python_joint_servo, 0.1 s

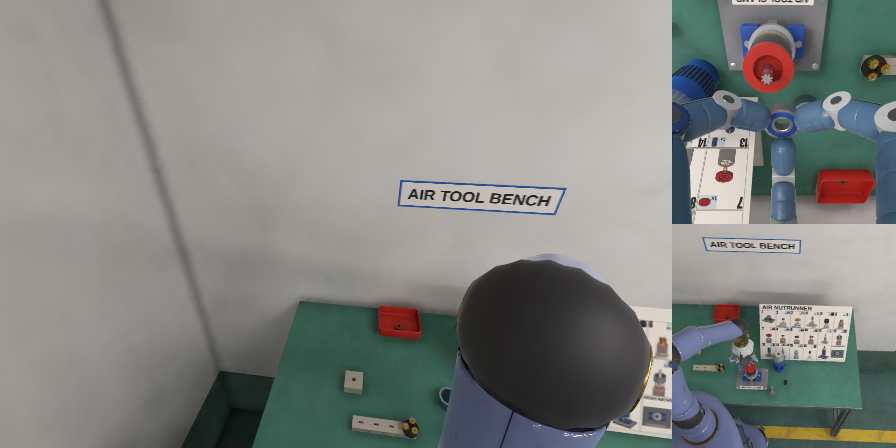R joints 5 6 -53 128 7 49 -98, 245 -267 198, 1 0 -100, 80 59 1, 20, tips 0 -19 133, 15 8 132, -15 8 133. Torso joints 540. Base. Camera 26 125 789, 83 -25 -50, -28 -96 0
arm.servo_j([0.085, 0.099, -0.924, 2.227, 0.114, 0.856, -1.718])
arm.gripper.move(0.020)
arm.move_thumb(0.000, -0.019, 0.133)
arm.move_index(0.015, 0.008, 0.132)
arm.move_middle(-0.015, 0.008, 0.133)
torso.move(0.540)
base.move(0.000, 0.000, 0.000)

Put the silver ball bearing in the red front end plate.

arm.servo_j([0.128, 0.127, -0.934, 2.244, 0.136, 0.824, -1.787])
arm.gripper.move(0.005)
arm.move_thumb(0.000, -0.013, 0.129)
arm.move_index(0.008, 0.005, 0.128)
arm.move_middle(-0.008, 0.003, 0.128)
